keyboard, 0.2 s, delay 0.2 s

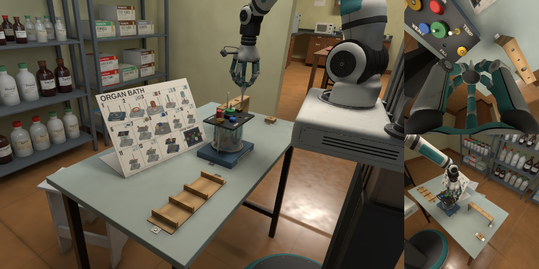R 184 272 1091, 0 100 1, 63 -1 77, 33, tips 0 -24 146, 22 -7 146, 15 20 146, -14 20 146, -24 -8 146. Base. Camera 552, 2 43 90, 100 -5 0

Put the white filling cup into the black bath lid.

> a6 f11 s34 x15
